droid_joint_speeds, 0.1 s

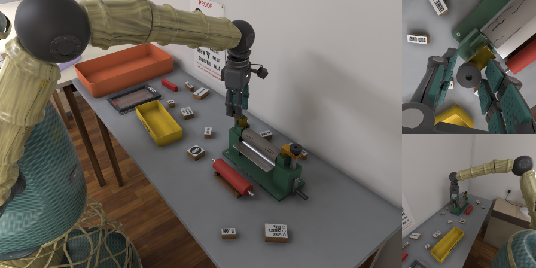R joints 143 -3 43 84 157 68 69, 720 159 176, -1 1 -100, -38 -92 -1, 40. Torso joints 410. Camera 692 -680 722, -9 79 -61, 100 6 -6

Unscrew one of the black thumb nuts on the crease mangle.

[0.22, -0.23, -0.36, 0.02, 0.51, -0.13, 1.65, 0.64, 0.000]
